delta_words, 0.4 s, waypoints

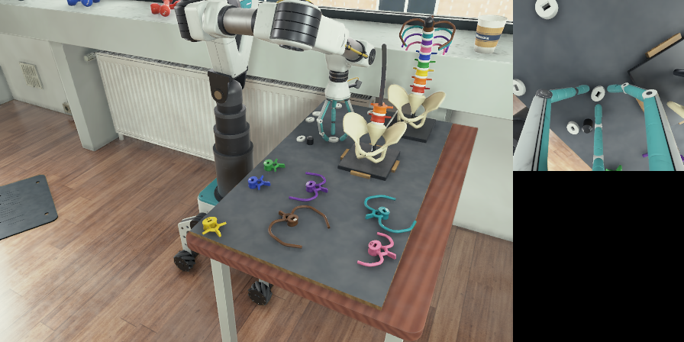R 238 680 1223, 0 100 0, -6 0 -100, 42, tips 0 -28 200, 24 13 199, -24 13 200. Base. Camera 1451, -2 55 83, 100 4 0

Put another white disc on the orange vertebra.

R down 6 near 1 tipaway 0 close 1t500500499i500500500m500500500 B500500500
